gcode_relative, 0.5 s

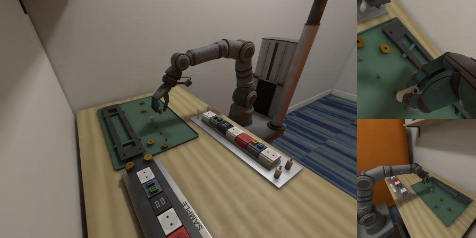R 557 -20 94, 0 0 -100, 100 0 0, 8, tips 13 29 104, 18 49 105, 3 50 106. Base. Camera 790 554 453, -40 -73 -55, -87 50 -3

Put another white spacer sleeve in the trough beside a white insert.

G91 G1 X-96.5 Y19.1 Z4.8 A0.0 B0.1 C19.4 S0.0
M100 (thumb) 0.5 2.2 -1.1
M100 (index) -0.5 -1.5 -0.3
M100 (middle) -0.1 -1.2 -0.9
